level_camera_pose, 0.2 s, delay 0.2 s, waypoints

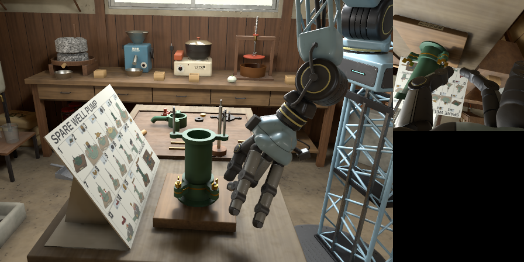R 91 373 635, -56 83 6, 6 12 -99, 13, tips 0 -23 175, 30 122 160, 0 13 176, -30 124 158. Base. Camera 1392, 1 37 93, 100 -2 0
R523593409444583506506512401013t500500500i500500500m500500500r500500500 B500500500

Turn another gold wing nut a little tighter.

R519594414444583506506512401007t500502500i500503497m500505501r500501499 B499500500
